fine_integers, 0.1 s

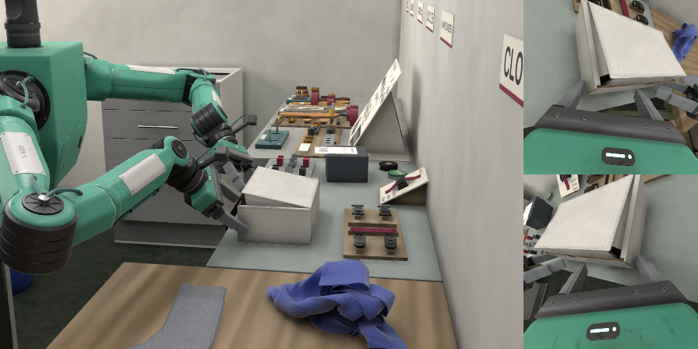R 518 -190 54, 67 36 -65, 15 -92 -36, 93. L 553 -29 56, 47 -59 -65, -49 -79 37, 93. Base. Camera 512 -1534 513, 4 96 -27, 100 -4 0
51793,-18961,5368,-25411,-16,-10237,9293,55321,-2940,5626,24050,-4770,8578,9290,0,0,0

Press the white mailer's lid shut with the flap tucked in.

51755,-18551,5378,-25287,-120,-10201,9189,55179,-3294,5644,23916,-4824,8531,9192,8,1,1
